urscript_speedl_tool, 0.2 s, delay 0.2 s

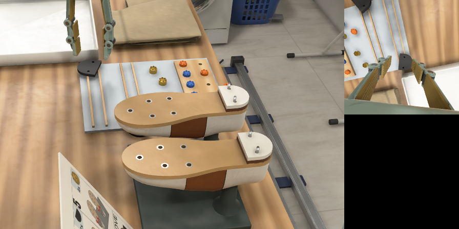R -176 781 1267, 2 100 -2, -98 3 19, 70. Base. Camera 1737, 3 62 79, 100 -5 0

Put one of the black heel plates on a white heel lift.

speedl(in_tool([-0.007, 0.011, 0.020, -0.01, -0.01, -0.03]), a=5)
rq_move(153)
set_base([0.000, 0.000, 0.00])
